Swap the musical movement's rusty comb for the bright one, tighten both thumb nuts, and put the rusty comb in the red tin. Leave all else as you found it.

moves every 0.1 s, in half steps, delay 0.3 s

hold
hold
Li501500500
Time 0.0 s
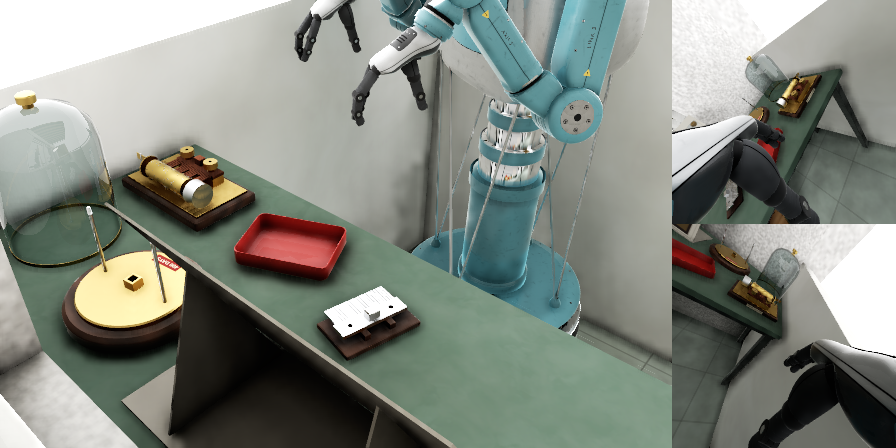C535 R498618581500600500407500463096t515488623i521606624m504606625e547618637 L524615502500600500593500537096t515512623i523394624m506394625e597617503

Li502500500m501500500
Li502500500m502500500
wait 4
R503502500 Li500502501
R515518494t500506501i500494501m500494500e508500516 Lt500495501i500509501m500506500
R532536487t500511501i500489501m500488500e525502526 Lt500489501i500514501m500512500
R549554482t500511501i500488501m500488500 Lt500488501i501512500m500512500e500498493
R557564478t500512500i500489500m500488500 Lt500487500i501510500m500512500
R558564476t500512500i500489500m500488500 Lt500488500i500511500m500512500e501498488
R553558480t500504500i500501500m500497500 Lt500488500i500511500m500512500
R543548482t500512500i500493500m500496500 Lt500488500i500511500m500512500
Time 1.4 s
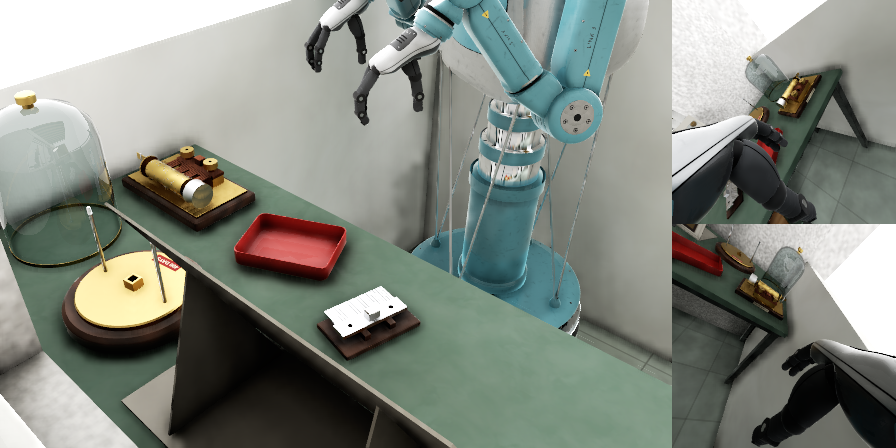C535 R504625578500600500407500463082t515498624i521595626m504596625e552618641 L523615502500600500593500537081t515502624i523408626m506405625e597617502

R532536487t500502500i500498500 Lt500489500i500510500m500512500
R516518492t500503500m500495500 Lt500490500i500506500m500505500
R504506498t500503500i500498500m500498500 Lt500498500i500504500m500505500
R500500500t501521497i500487499m500494499 Lt500497500
Rt500499500i500499500m500499500 Lt500497499i500503499m500503499
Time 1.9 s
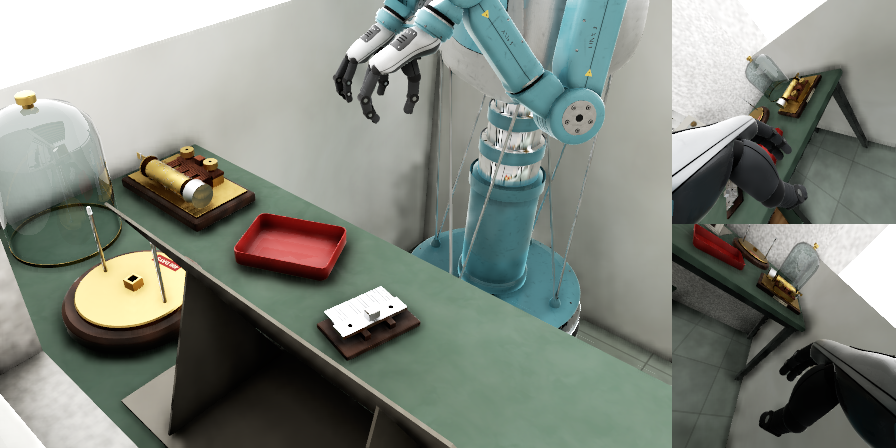C535 R516639573500600500407500463058t515512625i521584626m504585625e565618645 L524615502500600500593500537045t515484624i524425626m506423625e597617501

Rt500494500i500502500 Lt501486497i499507498m500507498
R500494500 L500494500t500499500i500499500m501500500
R500480500e499482502 L500480500i500497501e501482508
R498464499e499464502 L500464500m500497501e505464514
R500458500e500454503 L502456501e508454516
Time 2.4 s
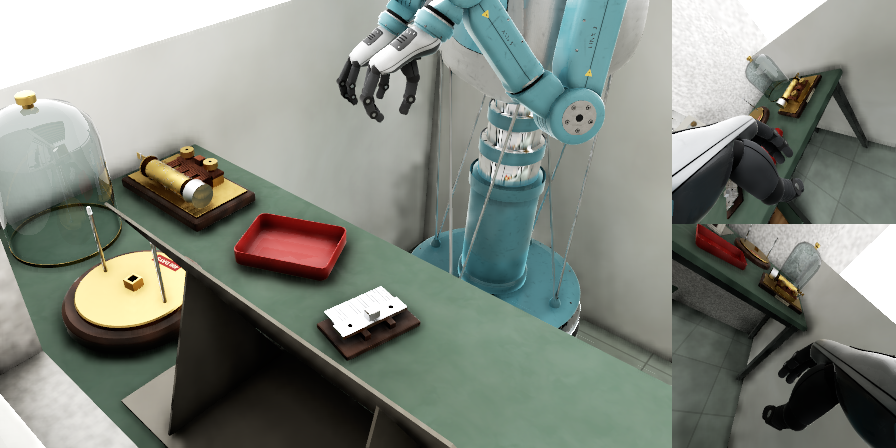C535 R517639573500600500407500463050t515516624i521581626m504581625e565618645 L524615502500600500593500537029t516475623i524432625m506430624e597617501

R502462501e502460501 L502462501e506460515
R500476500e502472501 L498476499e503474512
Le501492508
hold
hold
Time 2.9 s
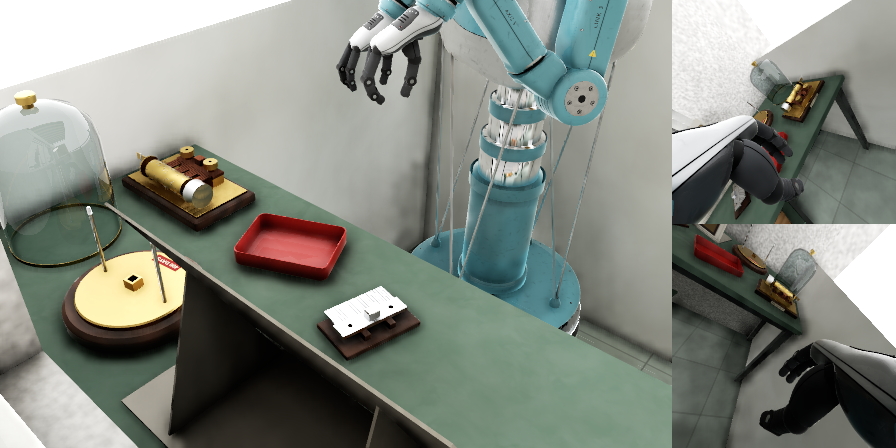C535 R517631573500600500407500463055t515512624i521582626m504582625e565609645 L524606502500600500593500537033t515477624i524429626m506429625e597608504

hold
hold
hold
B503503495
B509509484
B516516470
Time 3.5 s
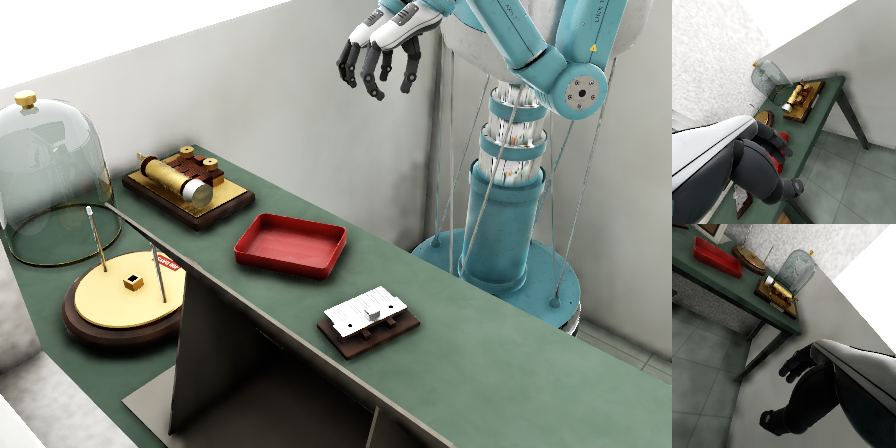C535 R517630573500600500407500463055t515512624i521582626m504582625e565608645 L524605502500600500593500537034t515477624i524429626m506429625e597607505

B523523458
L498502499 B530528447
B535532439
B539535432
B541537428
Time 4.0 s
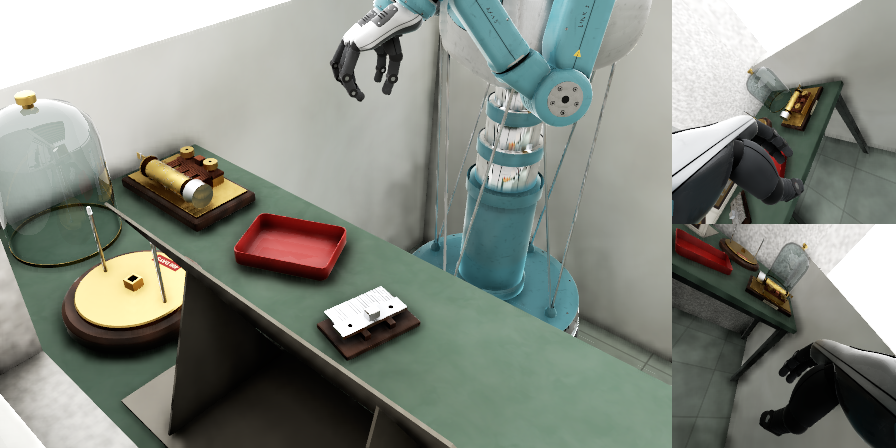C535 R513630572500600500404500471055t515512624i521582626m504582625e567608640 L513605500500600500596500529034t515477624i524429626m506429625e587607497

B541538427
B540537429
B538535432
B535532438
B530527447
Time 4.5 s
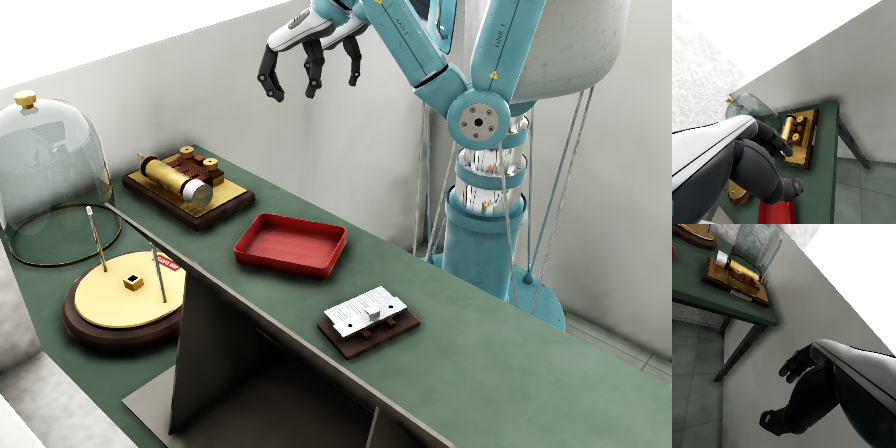C535 R499630569500600500400500497055t515512624i521582626m504582625e569608621 L481605501500600500600500503034t515477624i524429626m506429625e551607478

B524522458
B516516470
B509509483
hold
hold
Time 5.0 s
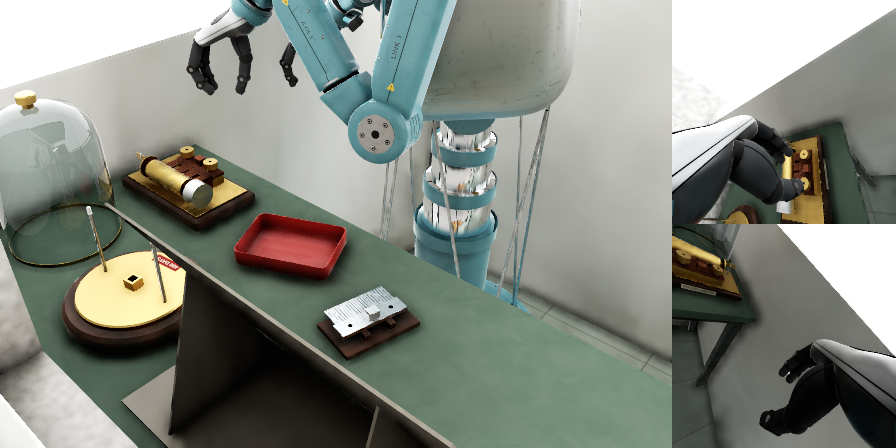C535 R486630571500600500402500519055t515512624i521582626m504582625e566608606 L453605508500600500598500481034t515477624i524429626m506429625e517607471

hold
R500500500
hold
hold
L499514494500544500500
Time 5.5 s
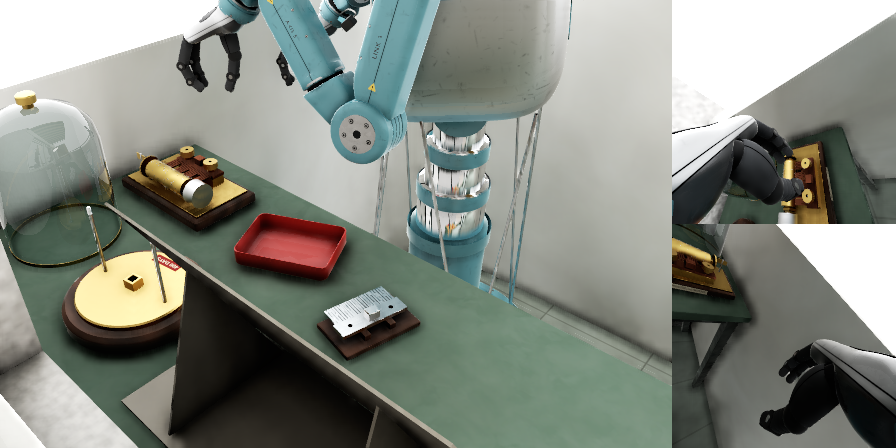C535 R485630571500600500402500522055t515512624i521582626m504582625e566608604 L450605509500600500598500478034t515477624i524429626m506429625e513607470

L496526489500588500500
L493530482500608500500
L494530485500610500500e470470423
L494530485503610500500e459468442
L494530485503608500500e445466456
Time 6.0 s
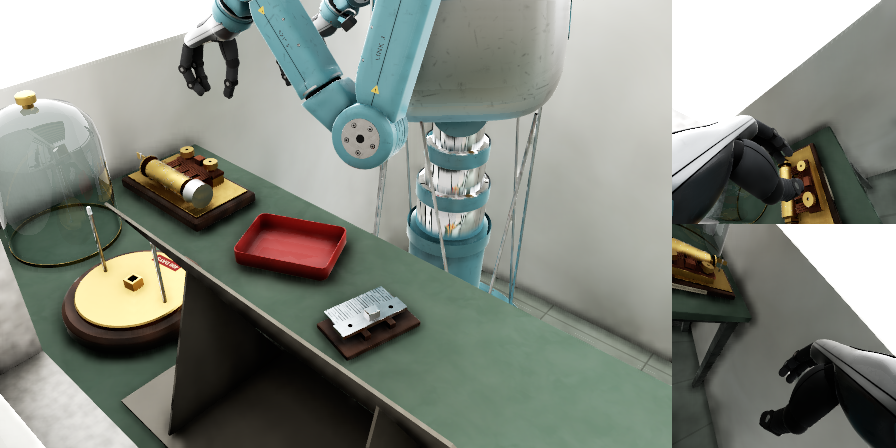C535 R485630571500600500402500522055t515512624i521582626m504582625e566608604 L450608508500600499587499450034t515477624i524429626m506429625e513606462

L492530484503608500500e435462474
L494530485500610500500e427458488
L494528488500610500500e416442482
L494530488500608500500e410432483
L492530484500606500500e410426493
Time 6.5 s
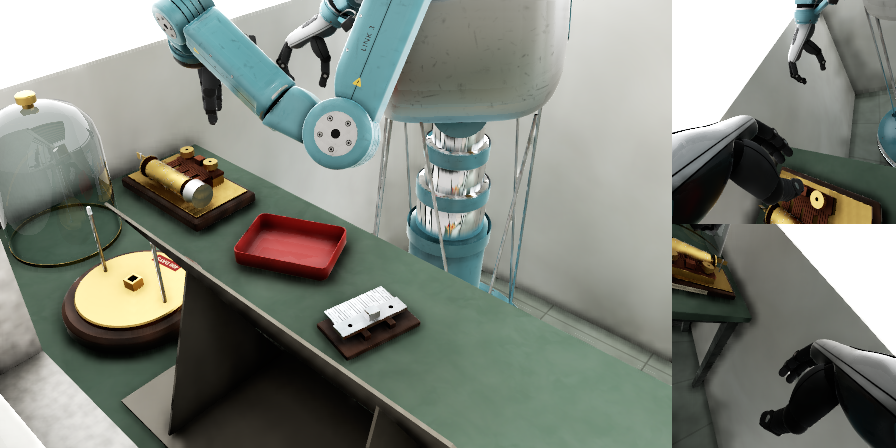C535 R485630571500600500402500522055t515512624i521582626m504582625e566608604 L449616504500600500505500400034t515477624i524429626m506429625e501598448

L494530485500608500500e414426511
L495530486500608500500e421426526
L495532486500606500500e432434537
L496534489500590500500e447446540
L498532493500572500500e462462537
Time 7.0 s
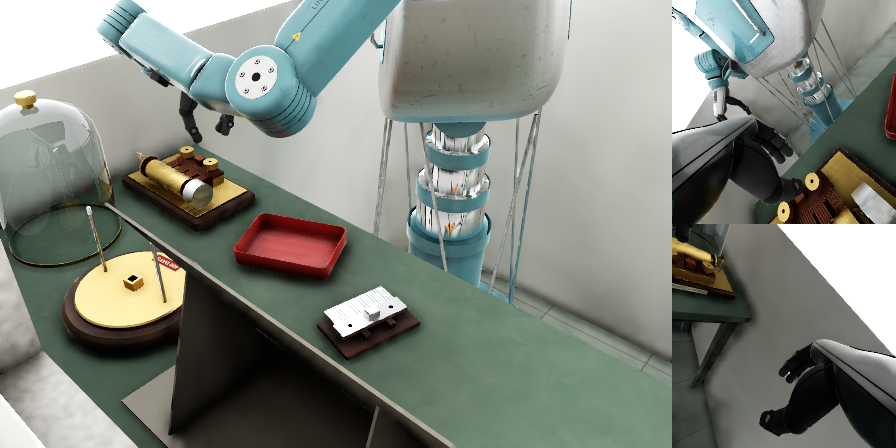C535 R485630571500600500402500522055t515512624i521582626m504582625e566608604 L447624501500600500419500441034t515477624i524429626m506429625e479580446

L500520497500542500500e479478522
L501508498
hold
L500500500
hold
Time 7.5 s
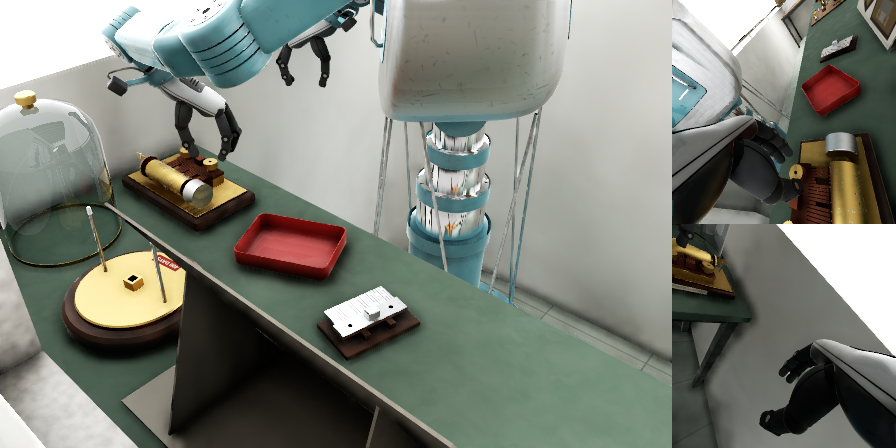C535 R485630571500600500402500522055t515512624i521582626m504582625e566608604 L446632499500600500400500509034t515477624i524429626m506429625e466568454

hold
L500508503t500497500i500503500m500502500
L500516503t500494500i500506500m500505500
L499522502i500506500
L500520500t500495500i500506500m500505500
L500512500t500496500i500506500m500505500
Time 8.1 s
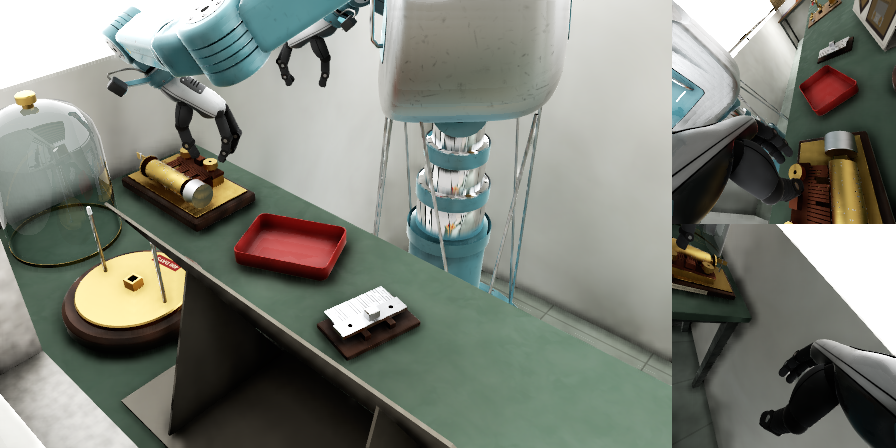C535 R485630571500600500402500522055t515512624i521582626m504582625e566608604 L446632499500600500400500510033t515477624i524429626m506429625e466568454

Lt500501500i500506500m500505500
Li500501500m500505500
L500502500m500505500
Lt501493499i499506498m500502499
Lt502481495i498512496m500507496
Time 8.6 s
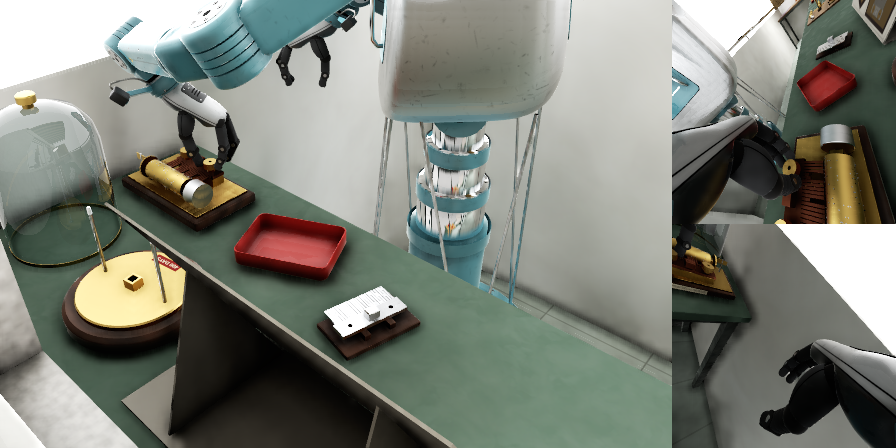C535 R485630571500600500402500522055t515512624i521582626m504582625e566608604 L446636499500600500400500510020t515472625i524438626m506438625e466569456

Lt503471489i497517494m499512493
Lt503472489i497517494m499513494
Lt503479493i498514495m500509496
L500500500500494500500
L500500500500458500500
L500500500500420500500
L500500500500400500500t503477492i497514495m499510496
L500500500500394500500t504474490i497516494m499511495
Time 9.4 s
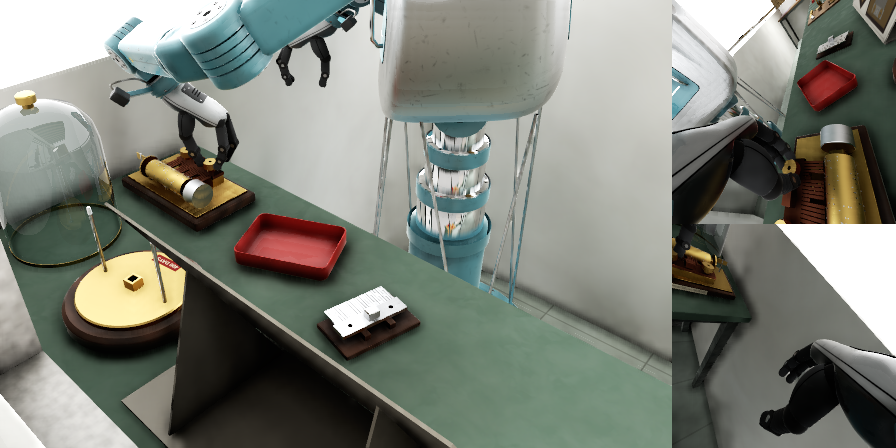C535 R485630571500600500402500522055t515512624i521582626m504582625e566608604 L446636499500600500400500508016t514470624i524439626m506440625e467570456

L500500500500394500500t505471488i497517493m499513494e548498419
L501500498502396501500t505470487i497518493
L501500498502396501500
L501500498503396500500
L501500498503398500500
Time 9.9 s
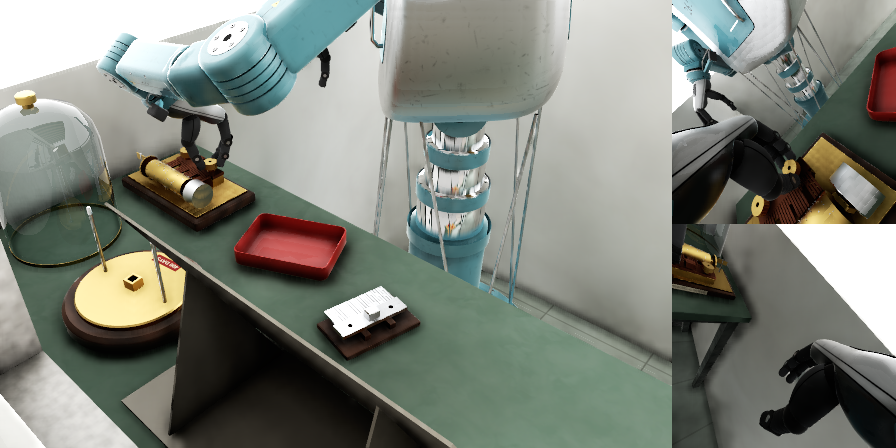C535 R485630571500600500402500522055t515512624i521582626m504582625e566608604 L446636499500600499428499431015t514470624i525439626m506440625e476571439

L501502498500402500500
L503502500500404500500e552508467
L503502502500406500500t508470487e568546486
L503502502500404500500e578576509
L502502501500398500500
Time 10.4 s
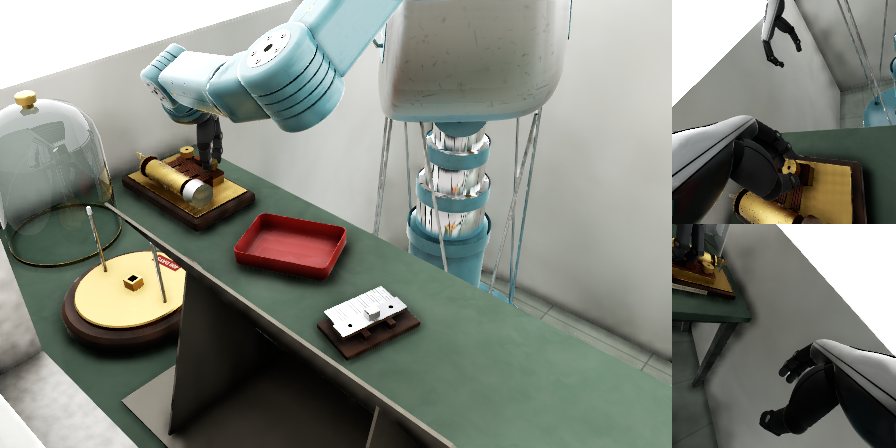C535 R485630571500600500402500522055t515512624i521582626m504582625e566608604 L446636499500600499512499401015t513469624i526440625m507440625e490568423

L502502501500394500500
L502500501500392500500
L502500501500392500500
L502500501499394502500
L500500503499394502500t509470487i495518493
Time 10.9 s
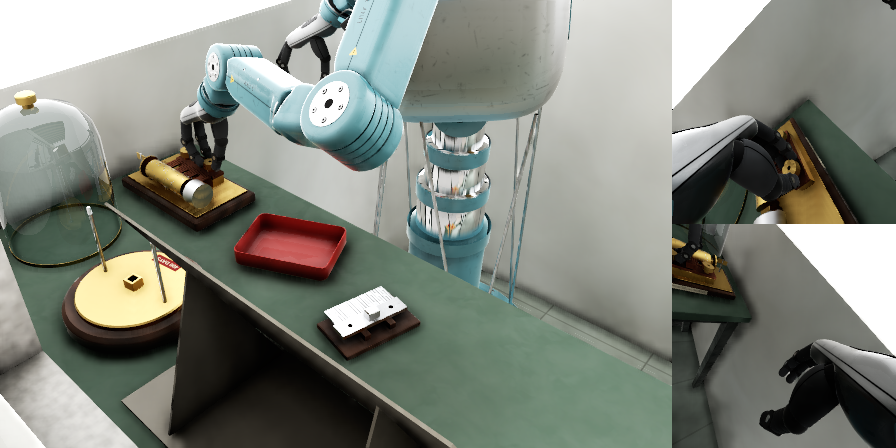C535 R485630571500600500402500522055t515512624i521582626m504582625e566608604 L446636499500600500585500447015t513469624i526440625m506440625e507585425

L500500503498394499500
L500500503498420499500
L502500504498462499500
hold
L500500503500498500500
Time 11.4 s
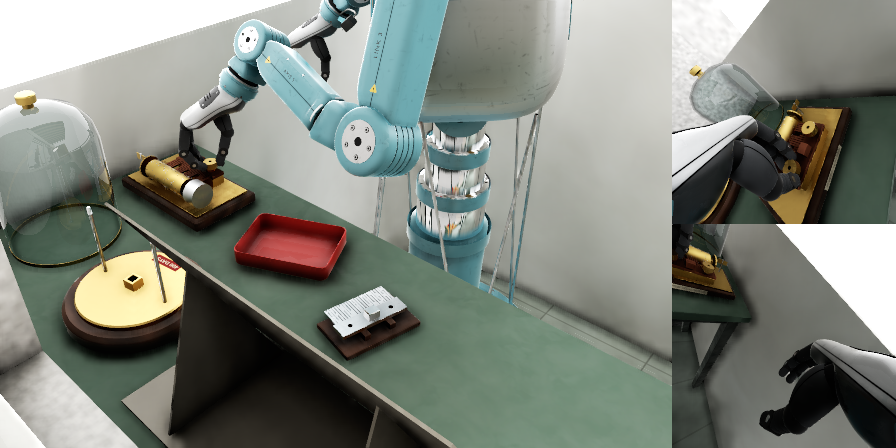C535 R485630571500600500402500522055t515512624i521582626m504582625e566608604 L446636499500600501592500539015t515470624i525440626m506440624e515604453

hold
hold
L499496504t505478492i496514495m499509496
L499492504t501493498i499504499m500503499
L500488503t500501500i500499500m500499500
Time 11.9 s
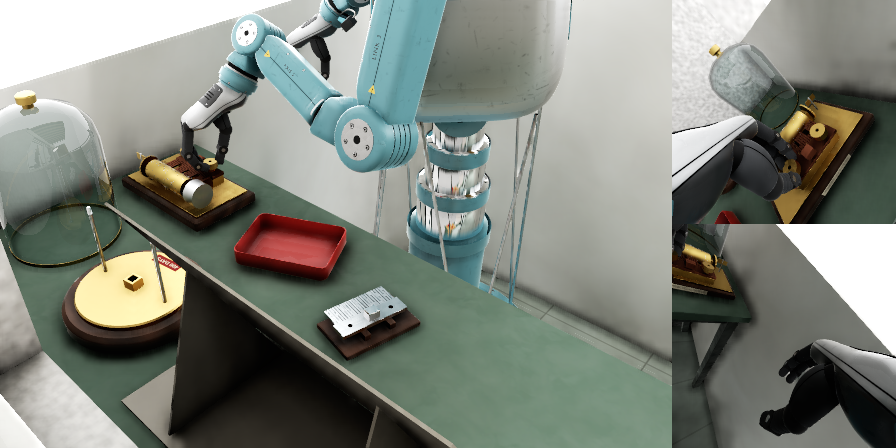C535 R485630571500600500402500522055t515512624i521582626m504582625e566608604 L446636499500600500584500555015t516469624i525439626m506440625e515606459

L499484502500508500500t500501500m500499500
L499484502500544500500t500502500i500499500m500499500
L500492500500580500500t500502500i500498500m500498500e495468404
L501496498500600500500t500506500i500492499m500493500e490448380
L501498498500606500500i499493499m500493500
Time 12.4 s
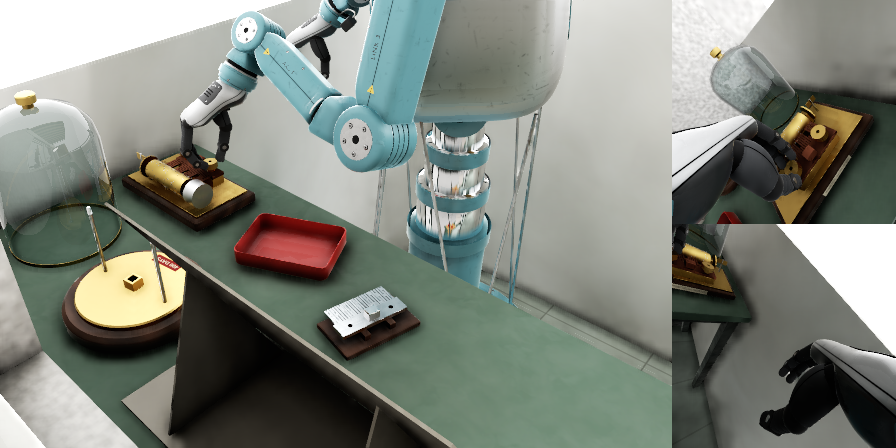C535 R485630571500600500402500522055t515512624i521582626m504582625e566608604 L446634499500600500585500553018t516471624i525437626m506438625e514606459

L502498501501606498500t500503500
L503496500501604498500m500497500
L501496498501604498500i499500500
L500496497501604498500
L497498498503602500500
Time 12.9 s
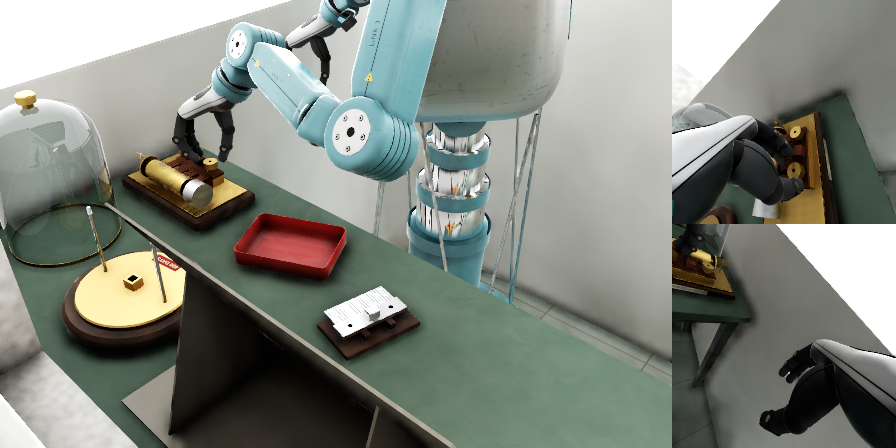C535 R485630571500600500402500522055t515512624i521582626m504582625e566608604 L446633499500600499596500471031t516476624i525430625m506431625e511592432

L497498498503602500500
L498500499501602498500
L498500499501604498500
L500500500501606498500
L500500503501606498500
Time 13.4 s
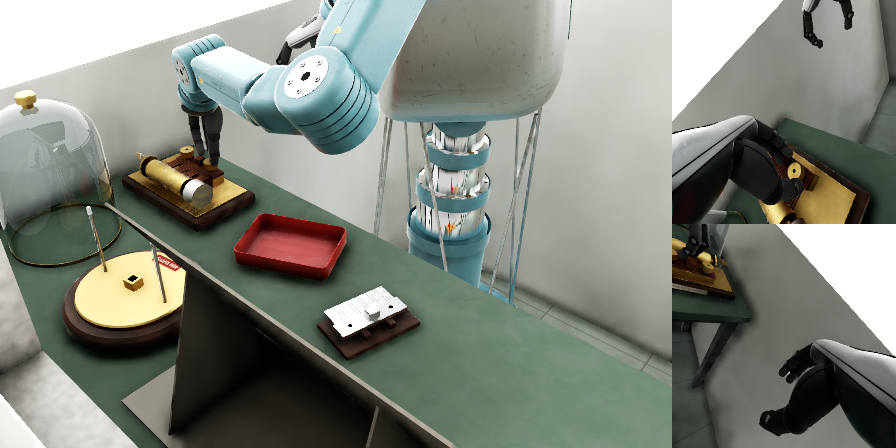C535 R485630571500600500402500522055t515512624i521582626m504582625e566608604 L446632499500600499534499406032t515477624i524430625m506430625e497574421

L500502503501606498500
L500504500500606500500
L500504500500606500500
L500504500498604499500
L500502500497604500500e452482571
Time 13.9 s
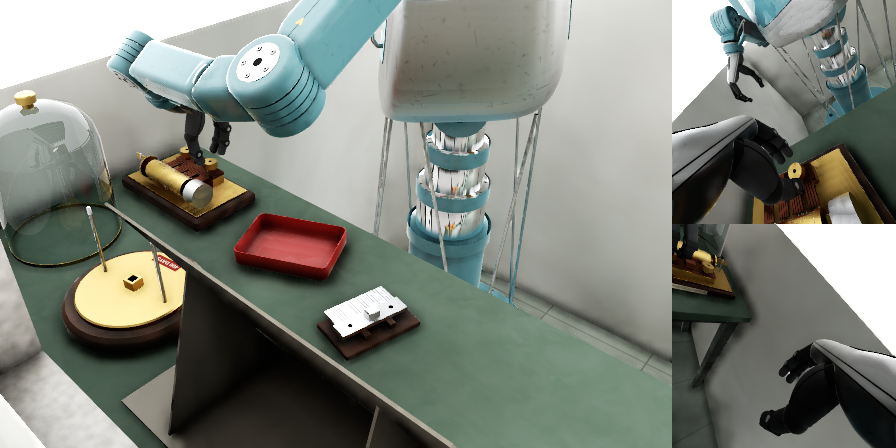C535 R485630571500600500402500522055t515512624i521582626m504582625e566608604 L446633499500600500444500417032t515477624i524430625m506430625e482575435

L500504500497600500500e451464558
L500510500497568500500
L500518500
L501514498
L501506498500500500500
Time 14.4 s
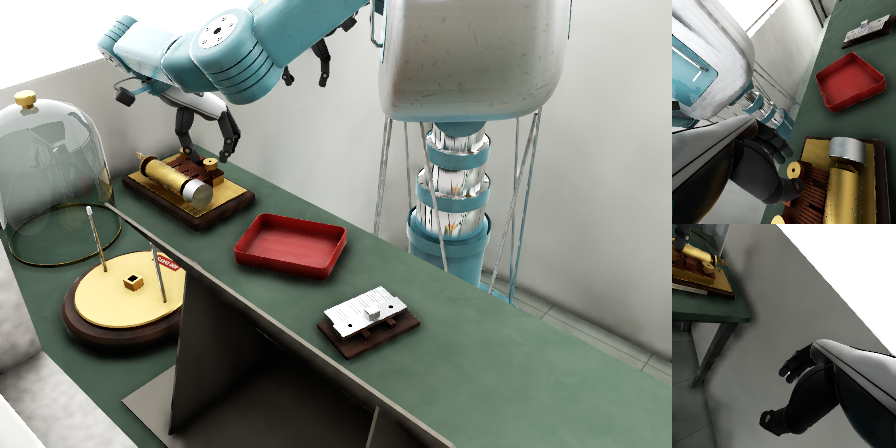C535 R485630571500600500402500522055t515512624i521582626m504582625e566608604 L446634499500600501400500496032t515477624i524430625m506430625e469572453

hold
hold
Lt500496500i500505500m500505500
hold
Lt500496500i500505500m500505500
Lt500497500i500505500m500505500
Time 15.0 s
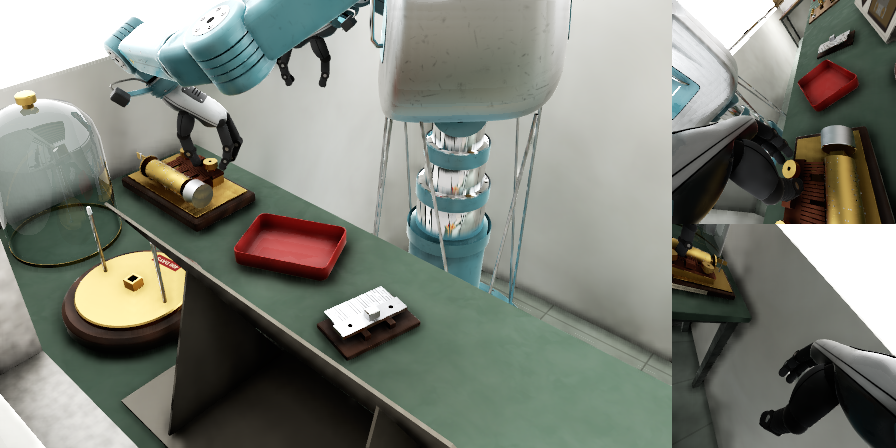C535 R485630571500600500402500522055t515512624i521582626m504582625e566608604 L446636499500600500400500508031t515476624i524430625m506430625e468571455

Lt499502500i500505500m500505500
Li500505500m500505500
Lt499500500i500501500m501500500
Lt501492499i499503499m500502499
Lt501485496i499506497m500505497
Lt502480494i499509496m499509496
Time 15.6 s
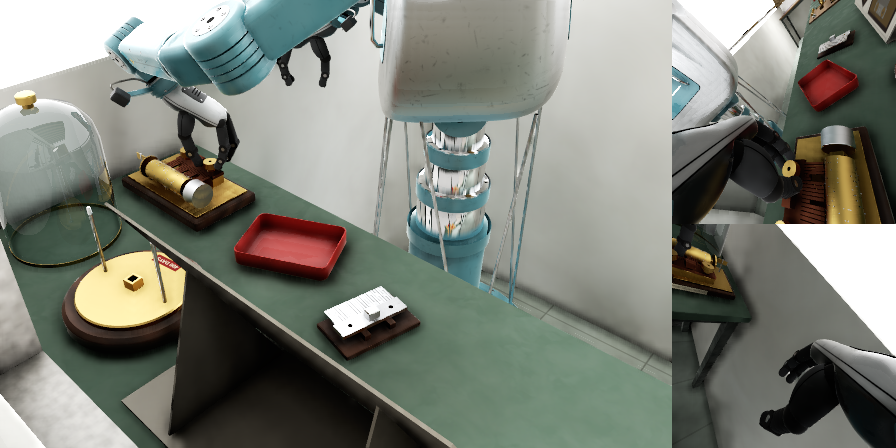C535 R485630571500600500402500522055t515512624i521582626m504582625e566608604 L446636499500600500400500508021t515475624i524439626m506439626e468571455

L500500500500482500500t502482495e500494490
L500500500500442500500i498510497
L500500500500410500500
L500500500500396500500
L500500500500396500500
L498500499500396500500
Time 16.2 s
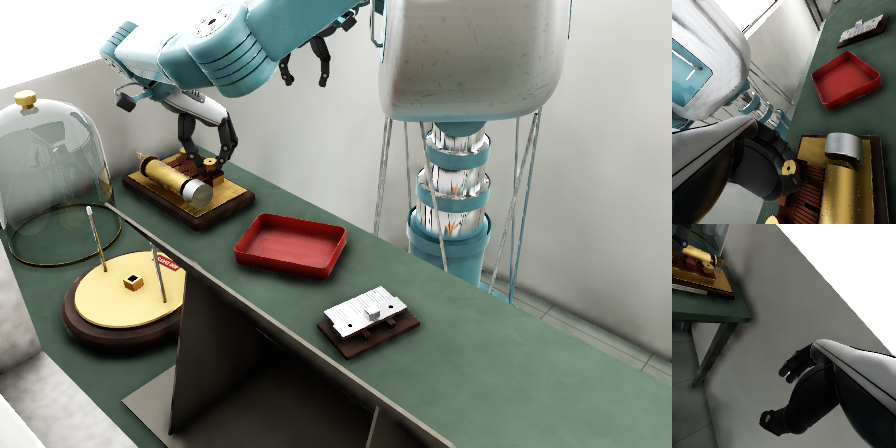C535 R485630571500600500402500522055t515512624i521582626m504582625e566608604 L446636499500600500402500481017t515471624i524440625m506439625e469571452

L498500499500396500500e554492421
L498500499502394501500
L498500499502396501500
L500500497502400501500
L500502497502404501500e551496458
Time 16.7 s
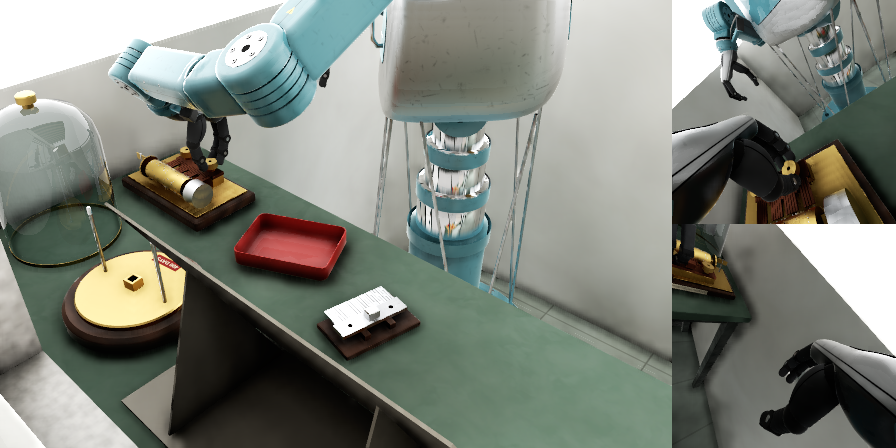C535 R485630571500600500402500522055t515512624i521582626m504582625e566608604 L446636499500600499458499409017t515471624i524439625m506439625e481572434

L500502500502406501500e561526476
L500502500500406500500e571554496
L500502500500402500500
L501502498499396502500
L500502497499394502500
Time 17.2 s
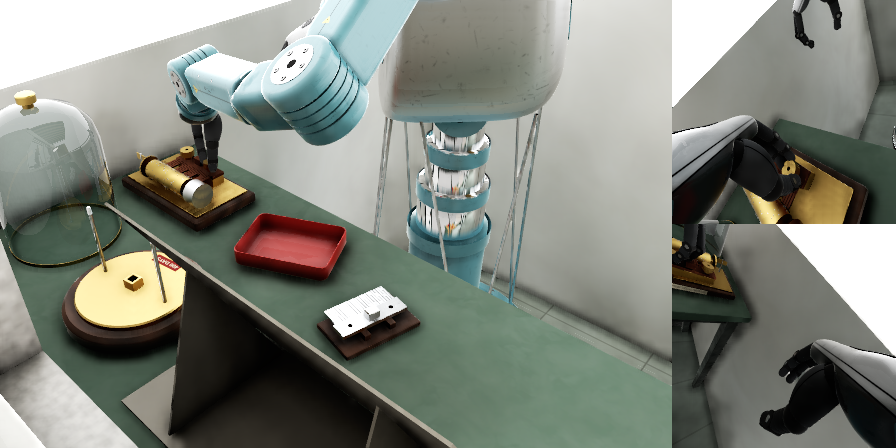C535 R485630571500600500402500522055t515512624i521582626m504582625e566608604 L446636499500600500544500410016t515471624i524440625m506439625e495572421

L500502497499394502500
L500502497497394500500
L501500498497392500500
L501502498497392500500
L501500498497400500500
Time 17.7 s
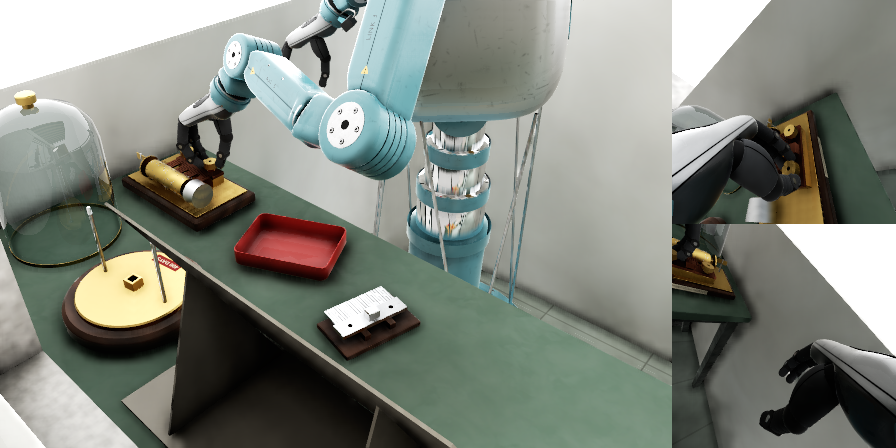C535 R485630571500600500402500522055t515512624i521582626m504582625e566608604 L446636499500600501598500482016t515471624i524440625m506439625e510591431

L503500500498438499500
L502500501498476499500t501482495
hold
hold
hold
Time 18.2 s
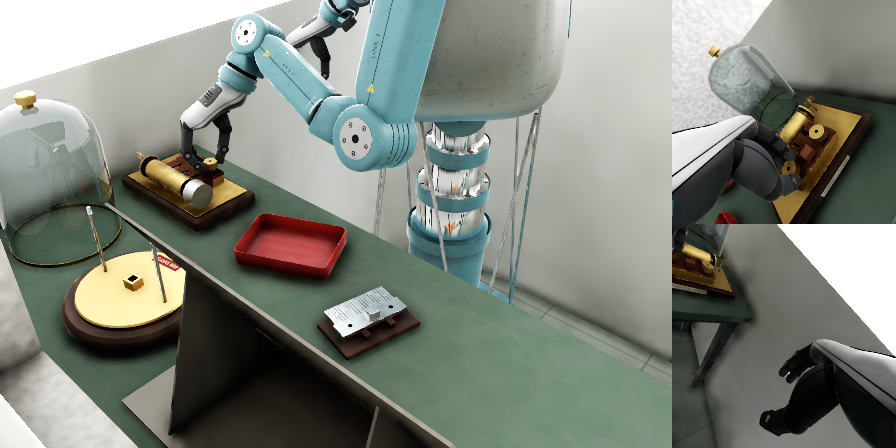C535 R485630571500600500402500522055t515512624i521582626m504582625e566608604 L446636499500600501583500555017t515471624i524440625m506439625e515605459

L501498498t501491498i499505499m500504499
L501494498t501500500i500501500m500501500
L501488498t500501500i500499500m500499500
L500484500500508500500t500501499i500499499m500499499
L500488500500544500500t500502499i500498499m500498499e494486448
L500494500500582500500t500503500i500495500m500495500e496468402
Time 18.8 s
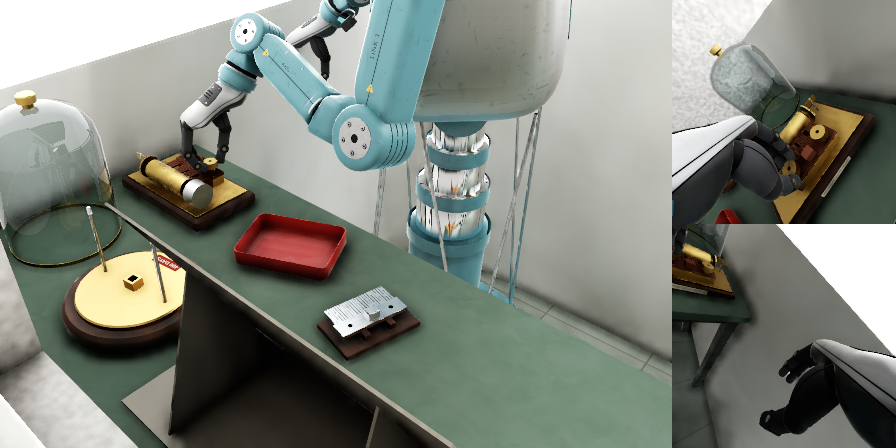C535 R485630571500600500402500522055t515512624i521582626m504582625e566608604 L446636499500600500583500556018t515472624i524439626m506438626e514606460

L501498498500600500500t500504501i500493501m500493501
L502496501500606500500
L502496501501606498500i500497500
L500496500501606498500e458408403
L500496500503606500500
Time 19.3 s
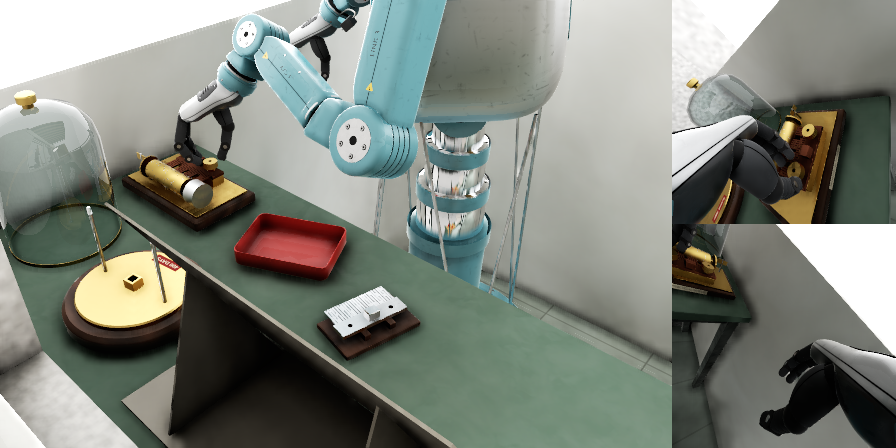C535 R485630571500600500402500522055t515512624i521582626m504582625e566608604 L446633499500600499599500511027t515475624i524433625m506433625e513600444

L500496500503606500500i500499500
L500496500503604500500
L498498499501600498500e432434491
L497498498501598498500
L495498496501600498500
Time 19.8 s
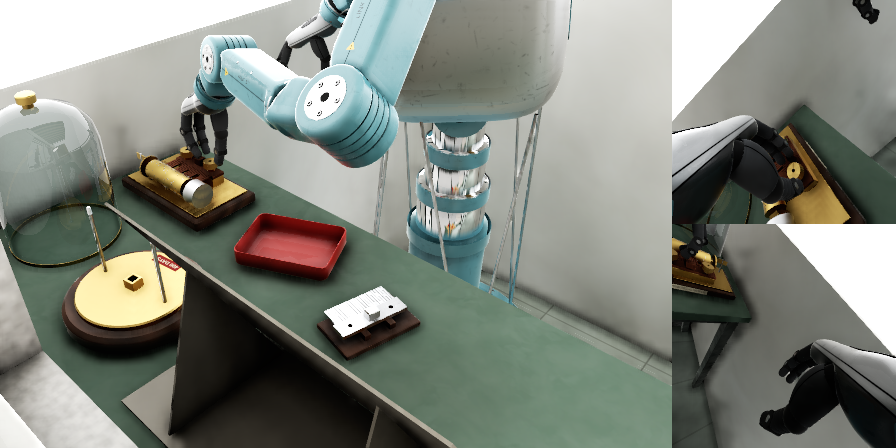C535 R485630571500600500402500522055t515512624i521582626m504582625e566608604 L446633499500600499566499425031t515477625i524430625m506431626e503578422

L499500502504602498500
L499500502503604500500
L500502503501606498500
L500502503498606499500
L499502502498606499500
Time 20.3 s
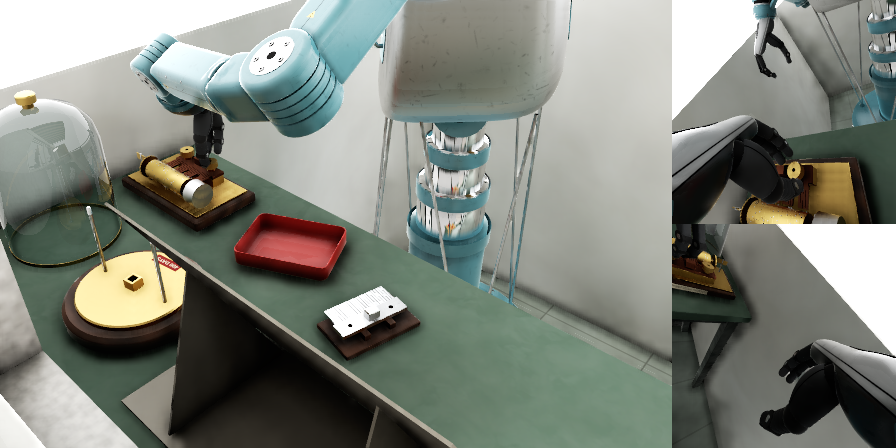C535 R485630571500600500402500522055t515512624i521582626m504582625e566608604 L446633498500600499481499402032t515477625i524430625m506430626e488571426

L498502499497604500500e447490578
L500504500497604500500
L500504500497602500500e456478565
L500510500498572499500
L498516499
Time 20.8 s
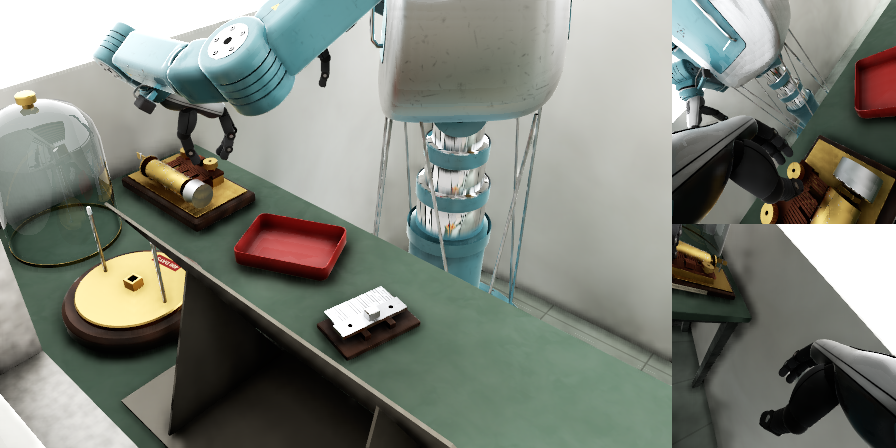C535 R485630571500600500402500522055t515512624i521582626m504582625e566608604 L446633499500600501409500459032t515477625i524430625m506430626e473573446

L498516499499506502500
hold
hold
hold
Lt500494500i500505500m501505500
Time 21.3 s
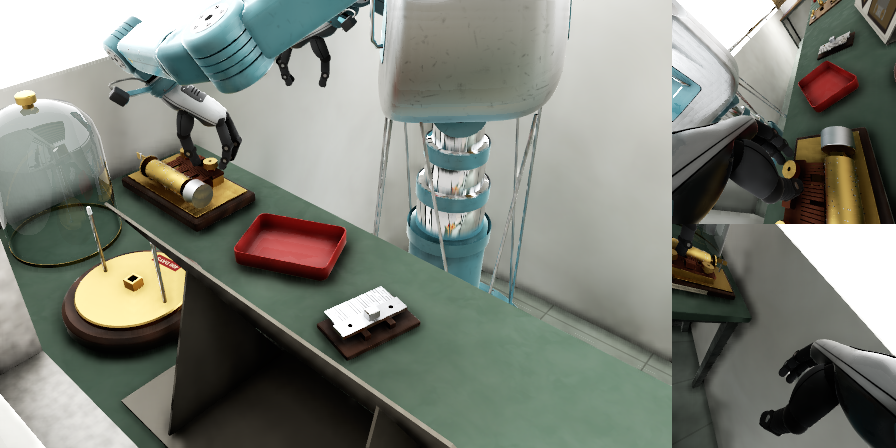C535 R485630571500600500402500522055t515512624i521582626m504582625e565608604 L446636499500600500400500508032t515477625i524430625m506430626e467571455

hold
Lt500494500i500505500m500506500
Lt500495500i500505500m500506500
Lt500500499i500505500m500506500
Li500506500m500501499
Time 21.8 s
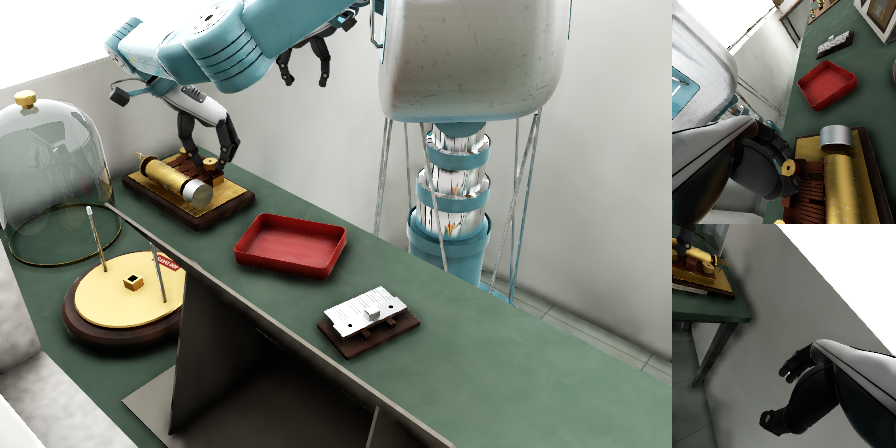C535 R485630571500600500402500522055t515512624i521582626m504582625e565608604 L446636499500600500400500508023t515472625i524434625m507435626e467571456

L500500500t500496499i500501499m500503498
Lt501487497i499503498m499506497
Lt502482496i499506498m499509497
Lt501484496
L502500501500484500500i499506498
L502500501500446500500e511500468
L502500501501412498500
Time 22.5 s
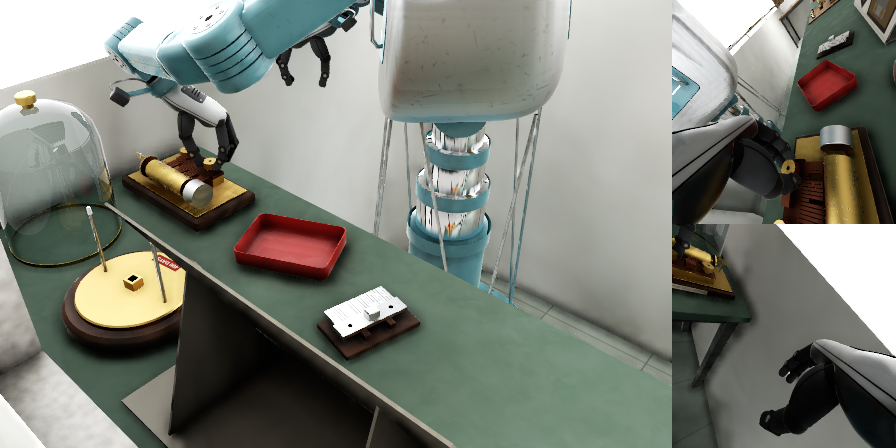C535 R485630571500600500402500522055t515512624i521582626m504582625e565608604 L446636499500600500400500508016t515469624i524439625m506438626e467571455

L502500501501398498500
L502500501500396500500
L500500500500396500500
L500500500502394501500t501483495i499506498m500509496e554492421
L500500500502394501500t501484495
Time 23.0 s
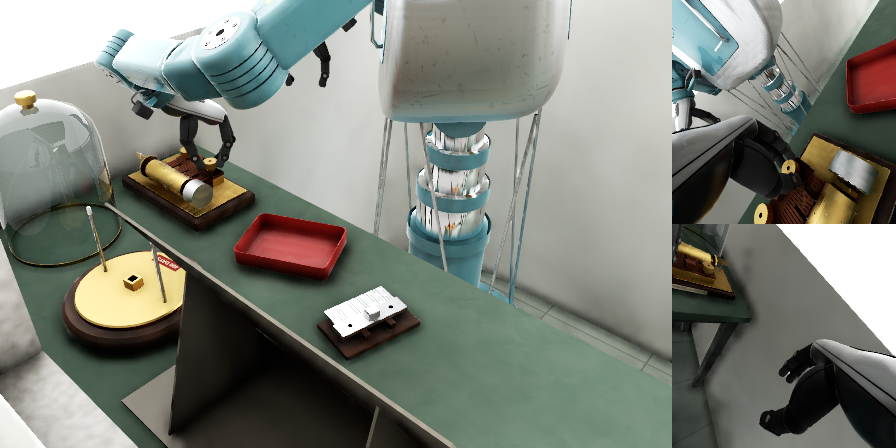C535 R485630571500600500402500522055t515512624i521582626m504582625e565608604 L446636499500600499415500448016t515470625i524439625m506438626e472572446

L500500500500396500500t501482494i498507498
L498500499501402498500t502480494i498508498m499511496
L500500500502404501500t502480493m499511495e547492458
L502500501502406501500e559522474
L500502503502406501500e572560497
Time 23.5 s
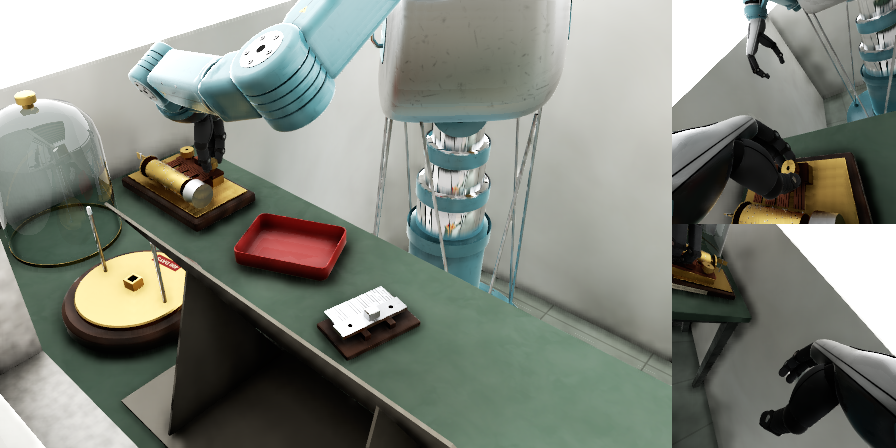C535 R485630571500600500402500522055t515512624i521582626m504582625e566608604 L446636499500600499493499400016t515469624i524439625m507438626e486570426

L499502502501400498500e578582519
L498502499500394500500
L498500499498394499500
L498500499498394499500
L498500499500392500500
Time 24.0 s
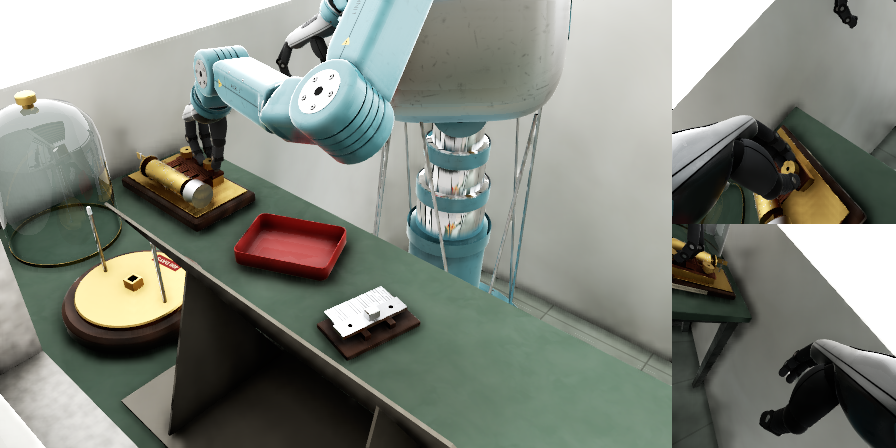C535 R485630571500600500402500522055t515512624i521582626m504582625e566608604 L446636499500600500572500430016t514469624i524440625m506438625e503578422

L498500499497392500500
L498500499497394500500
L500500500498400499500t501482494i499507497m500510496
L501500498498434499500t501481494i499508497
L503500500497472500500t501486496i499505498m500508497
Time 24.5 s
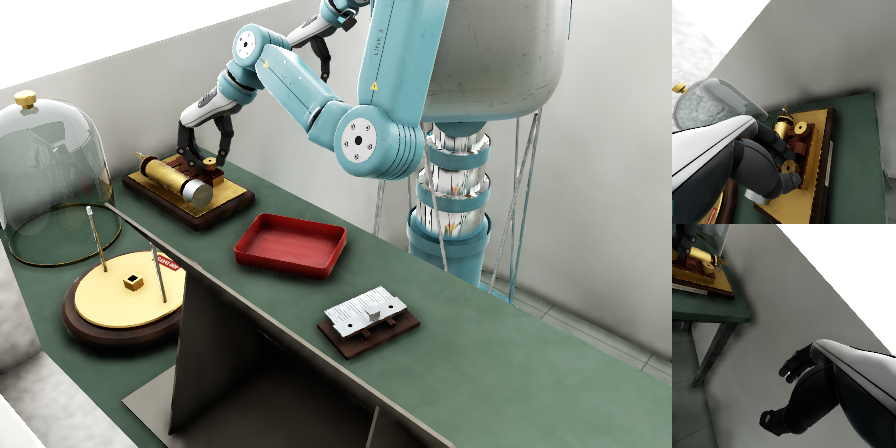C535 R485630571500600500402500522055t515512624i521582626m504582625e566608604 L446636499500600501598500519016t515469624i524439625m506438625e515600443

hold
Lt501484495i498507498m499509496
L500500500t501482494i498508497m499510496
L500498500t500490498i499505499m500506498
L500494500t500499500i500501500m500501500
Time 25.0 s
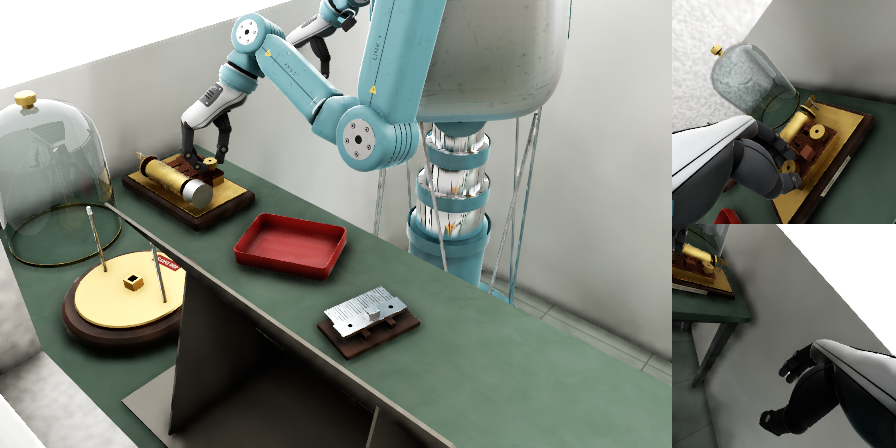C535 R485630571500600500402500522055t515512624i521582626m504582625e566608604 L446636499499600500583500556016t515469624i524439625m507438626e516606461

L501490498t500501500i500499500m500499500
L500486500t500501500i500498500m500498500
L500486500500522500500t500501499i500498499m500498499
L500492500501560498500t500502500i500497500m500497500e497480428
L501498498501592498500t500505500i500494500m500494500e496462389
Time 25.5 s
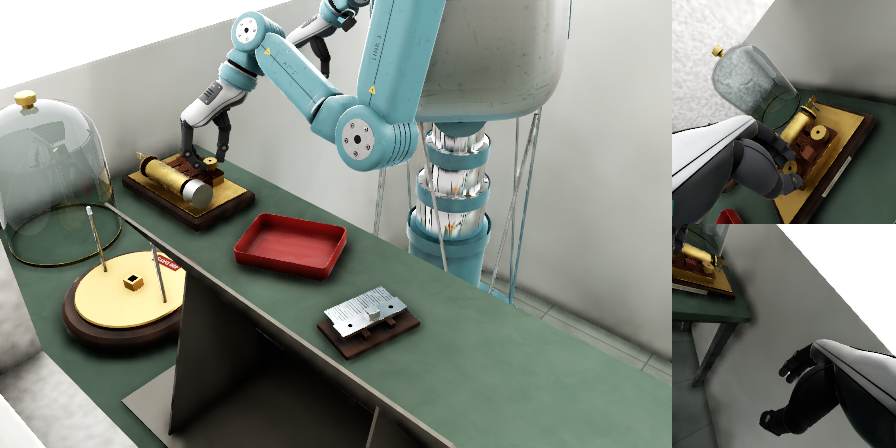C535 R485630571500600500402500522055t515512624i521582626m504582625e566608604 L446635499500600500583500556020t515472625i524437626m507436626e515606461

L502498501500604500500m500495500
L502496501500606500500i500496500
L502496501501606498500
L500496500501608498500
L500496500503606500500
